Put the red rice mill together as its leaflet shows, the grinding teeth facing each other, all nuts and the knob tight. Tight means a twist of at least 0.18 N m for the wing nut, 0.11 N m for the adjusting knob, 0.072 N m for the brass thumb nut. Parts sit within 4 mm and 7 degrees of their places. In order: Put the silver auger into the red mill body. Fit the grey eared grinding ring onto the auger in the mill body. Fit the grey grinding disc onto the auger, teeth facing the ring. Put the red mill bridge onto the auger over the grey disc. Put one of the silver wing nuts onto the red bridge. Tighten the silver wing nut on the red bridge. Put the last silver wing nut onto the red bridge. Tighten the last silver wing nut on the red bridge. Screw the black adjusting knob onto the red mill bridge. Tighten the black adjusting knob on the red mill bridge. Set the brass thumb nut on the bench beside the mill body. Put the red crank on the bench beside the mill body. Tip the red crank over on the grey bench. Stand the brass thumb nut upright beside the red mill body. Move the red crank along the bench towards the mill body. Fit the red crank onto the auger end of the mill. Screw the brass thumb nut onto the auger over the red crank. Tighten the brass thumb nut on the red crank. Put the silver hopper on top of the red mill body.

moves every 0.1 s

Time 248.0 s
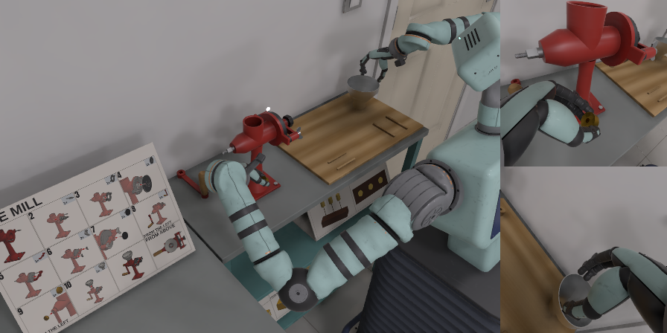C541 R597692582494599508425490566044t512511604i520568605m505567605e692645569 L505705473572566522546479413017t513476604i520447606m505446605e524709393

L470487487500488488500e493488497
L469487489500488488500
L470488491501488487500
L471487494501488487500
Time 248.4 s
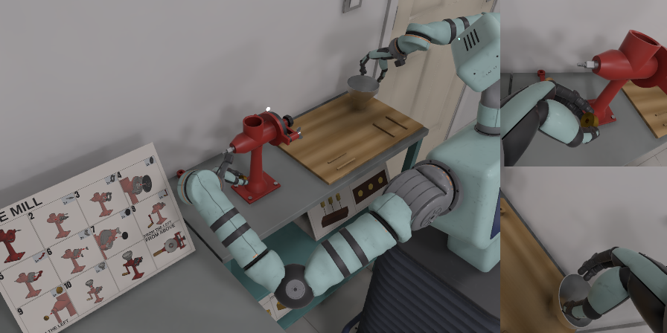C541 R597692582494599508425490566044t512511604i520568605m505567605e692645569 L493701469578553534554471421017t512476604i521448605m505446605e521704392

L472487497501489487500
L474488500502489486500
L477489503502489486500t503487496
L481489507502490486500
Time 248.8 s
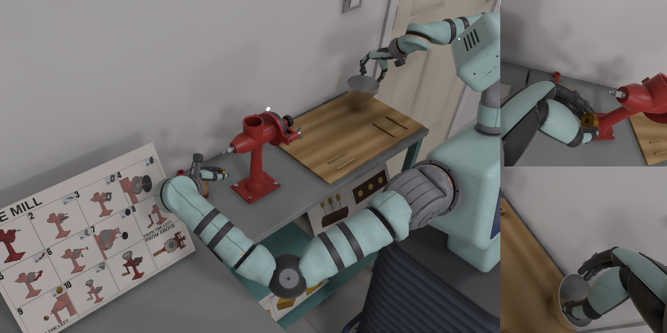C541 R597692582494599508425490566044t512511604i520568605m505567605e692645569 L479695468580532550560459431017t512476604i521448605m505446605e517698395

L485490511502491485500
L491492514503492485500e495502515
L498494516503493484500
L504495514503495486500
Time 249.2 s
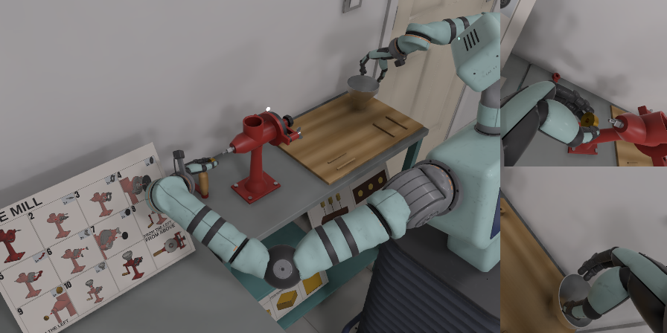C541 R597692582494599508425490566044t512511604i520568605m505567605e692645569 L474691475579510561556447436017t513476604i521448605m505446605e515698400

L507497511503497490500
L506498506502498494500
L504498502500499497500
hold
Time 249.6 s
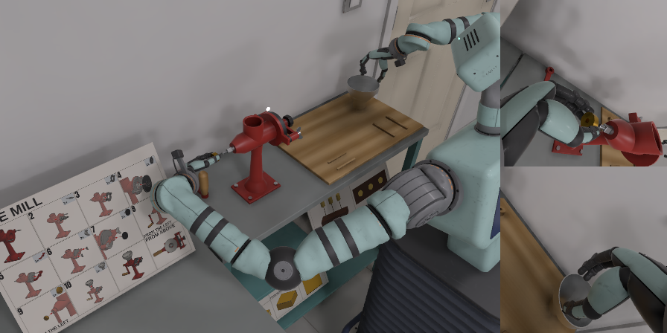C541 R597692582494599508425490566044t512511604i520568605m505567605e692645569 L476690478577500563552442437017t513476604i521448605m505446605e516700400

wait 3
L502498500
hold
L502498500
hold
hold
L501499500501503504500t502487497i498509497m501505498
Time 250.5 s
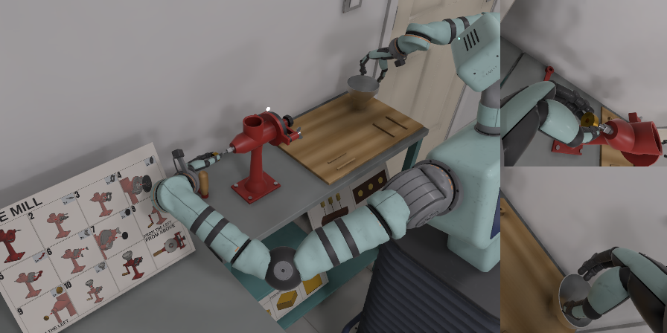C541 R597692582494599508425490566044t512511604i520568605m505567605e692645569 L476691478577500563552442437017t513476604i521448605m505446605e516700400

L501500499502505509500
L501501499502507512500
L503504499502509515500
L506507499502510516500
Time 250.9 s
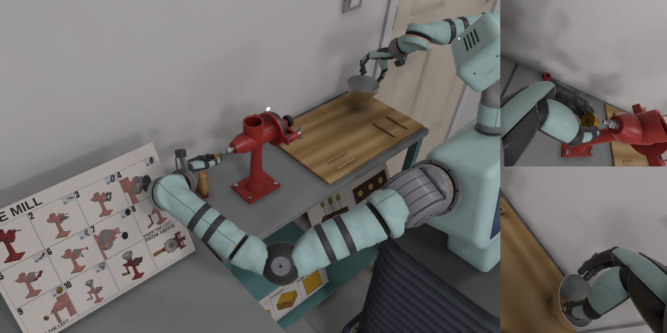C541 R597692582494599508425490566044t512511604i520568605m505567605e692645569 L476693478583512555554454429017t513476604i520448605m506446605e515700403

L508509499502510516500
L511510500502510516500
L513512501501511516500
L515513501501511515500
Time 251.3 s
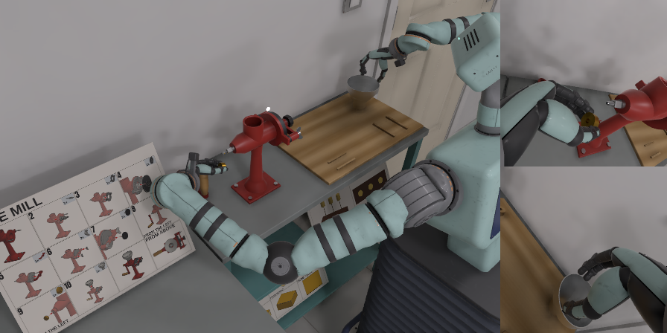C541 R597692582494599508425490566044t512511604i520568605m505567605e692645569 L480699477585532542551468420017t513476604i520448605m506446605e516702405

L517513501502510515500
L518514501502510515500e507515504
L519514501501511515500e507514505
L520513501501511515500
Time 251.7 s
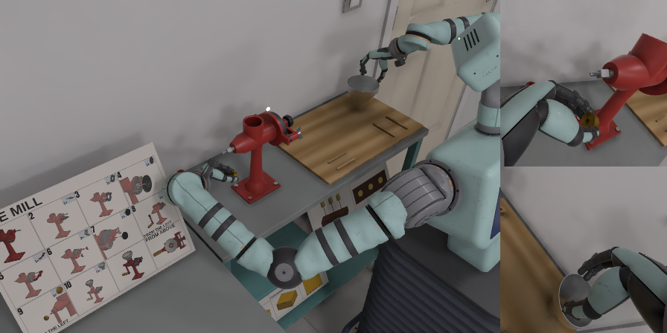C541 R597692582494599508425490566044t512511604i520568605m505567605e692645569 L487706477581550530543482412017t513476605i520448605m506446605e519708406

L521512501501511515500
L522512502502511515500
L523511502502511515500t503487496m499504499
L524510502501511515500
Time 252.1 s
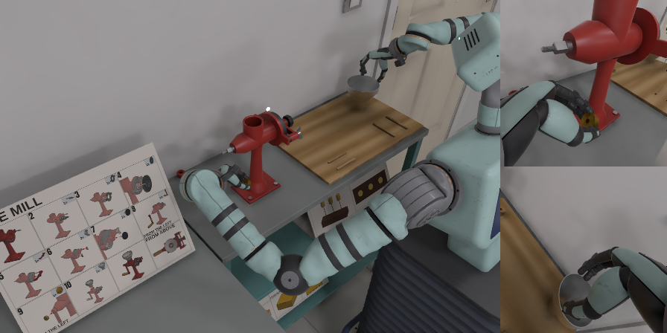C541 R597692582494600508425490566044t512511604i520568605m505567605e692645569 L496713478571568518531493405017t513476604i520448605m506446605e523714405

L523509502501512515500
L523509502501512514500e508513505
L523508502501511514500
L522507501501511515500
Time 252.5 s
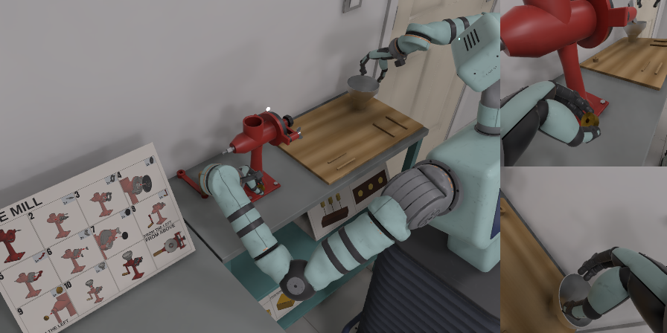C541 R597692582494600508425490566044t512511604i520568605m505567605e692645569 L505718479558581509517499401017t514476604i520448605m505446605e527719406

L521506501502512514500
L520505501502512514500
L519505501501512514500
L518505501501512514500e507509506
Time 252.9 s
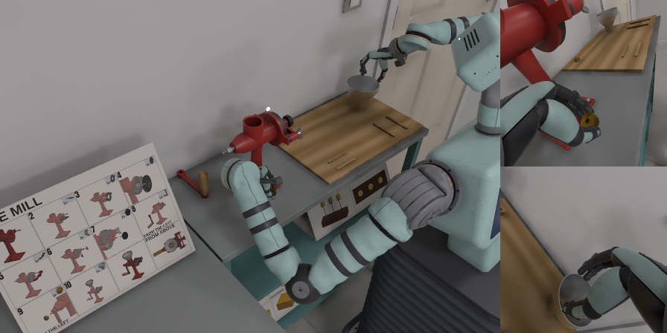C541 R597692582494599508425490566044t512511604i520568605m505567605e692645569 L514722479537593502497503400017t514476604i520448605m505446605e530723406

L516505501501512514500e508509507
L514505501501512514500
L512505501502512514500
L510506500502512514500
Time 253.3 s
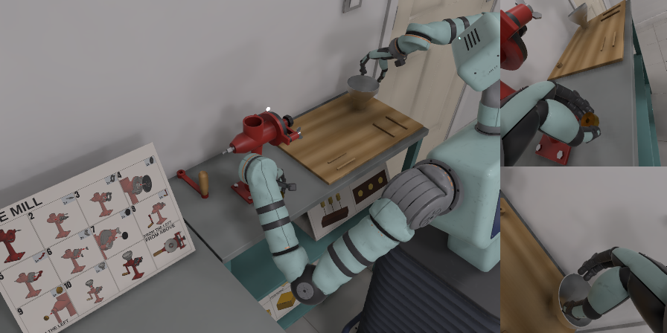C541 R597692582494599508425490566044t512511604i520568605m505567605e692645569 L519725480518598499480503402017t514476604i520448605m505446605e534727408

L508507500501511513500
L505508500501508509500
L502508499501504505500
L501507499500502502500e508508505
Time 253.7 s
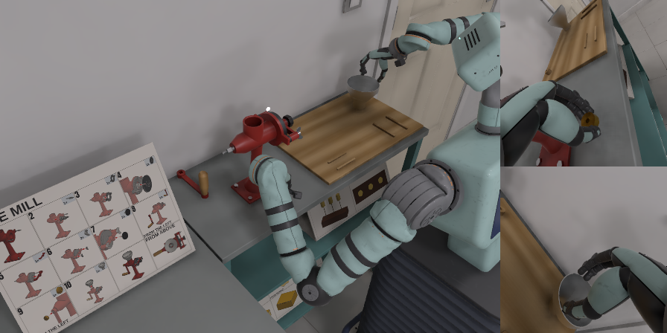C541 R597692582494599508425490566044t512511604i520568605m505567605e692645569 L521729480502600500466501406017t514476604i520448605m505446605e538730409

L501507499
L501507500
L501507499
L501505499
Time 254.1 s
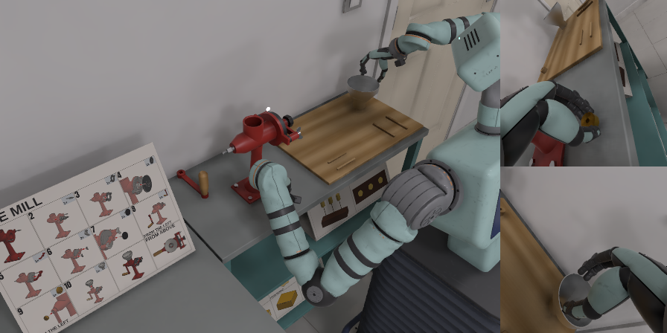C541 R597692582494599508425490566044t512511604i520568605m505567605e692645569 L521733480501600500465500406017t514476604i520448605m505446605e541733410

L501503499
hold
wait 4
L500498499
hold
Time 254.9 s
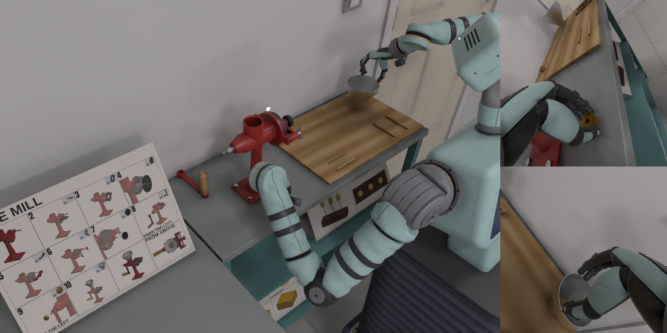C541 R597692582494599508425490566044t512511604i520568605m505567605e692645569 L521734480501600500465500406017t514476604i520448605m505446605e542733410

L500499500t501487496
hold
hold
Lt501490498i498507498m500503499
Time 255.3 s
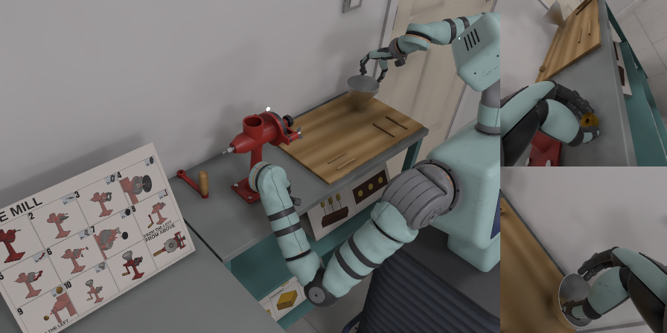C541 R597692582494599508425490566044t512511604i520568605m505567605e692645569 L521734480501600500465500406017t513476604i520448605m505446605e542733410

Lt500497499i499502499m500501499
Lt500501500i500499500m500499500
Lt500501500
Lt501501500i500498500m500498500
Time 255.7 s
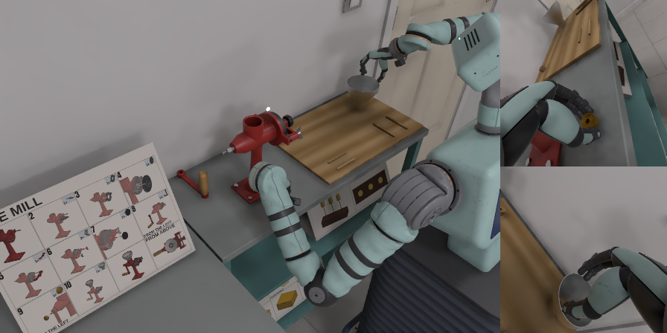C541 R597692582494599508425490566044t512511604i520568605m505567605e692645569 L521734480501600500465500406020t513478605i520446605m505445605e542733410

Lt501502500i500498500m500497500
Lt500505500i500492500m500494500
Lt500510500i500488500m500490500
Lt499508500i500490500
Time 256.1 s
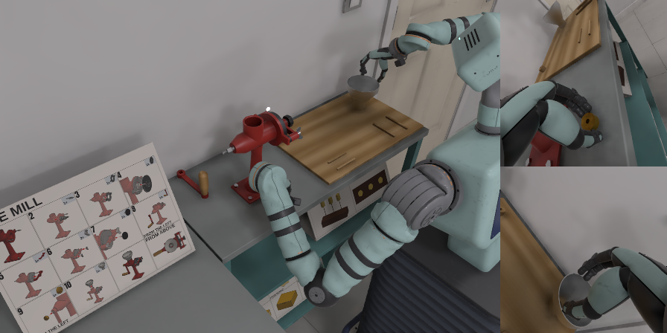C541 R597692582494599508425490566044t512511604i520568605m505567605e692645569 L521734480501600500465500406034t513484605i520437606m505437605e542733410

hold
hold
hold
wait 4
L500497499
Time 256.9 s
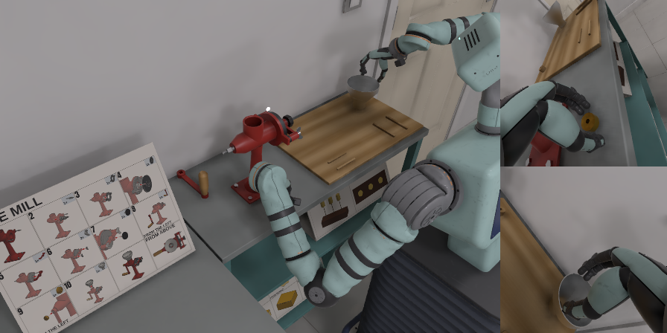C541 R597692582494599508425490566044t512511604i520568605m505567605e692645569 L521734480501600500465500406041t513488605i520434605m505434605e542733410

L501493499
L501487499
L500482499e488492500
L498479498501499500500
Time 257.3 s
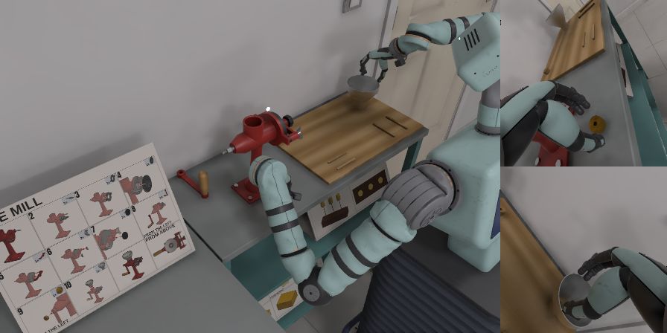C541 R597692582494599508425490566044t512511604i520568605m505567605e692645569 L521730480500600500465500406041t513488605i520434605m505434605e538731409

L491479496504495500500
L480481493507490499500
L466484490508488499500e498499503
L456485489507488499500e494497507
